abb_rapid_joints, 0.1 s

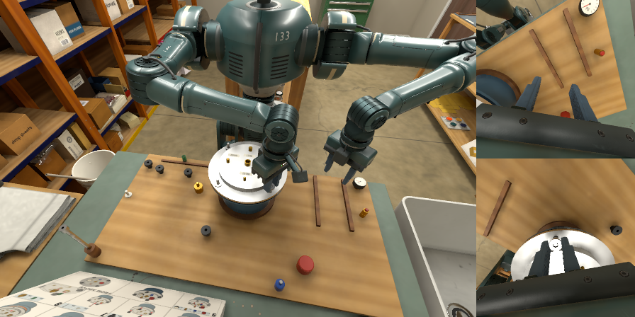R joints 95 1 -98 85 -84 83 34, 414 78 189, -1 0 -100, 75 -66 -1, 20. L joints 112 68 -121 131 -91 77 21, 335 262 174, 0 0 -100, 65 76 0, 49. Torso joints 485. Base. Camera 774 51 676, -67 -12 -74, -16 99 -1
T_ROB_R: MoveAbsJ [94.8,1.1,-98.0,84.7,-84.0,82.8,34.1], vmax, fine, tool0;
T_ROB_R: g_MoveTo 20.2;
T_ROB_L: MoveAbsJ [112.4,67.5,-121.3,131.2,-90.6,76.6,21.0], vmax, fine, tool0;
T_ROB_L: g_MoveTo 49.3;
Set_torso [485.1];
Set_base [0.0,0.0,0.0];

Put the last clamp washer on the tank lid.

T_ROB_R: MoveAbsJ [94.3,1.0,-98.4,84.7,-84.4,82.3,34.1], vmax, fine, tool0;
T_ROB_R: g_MoveTo 12.3;
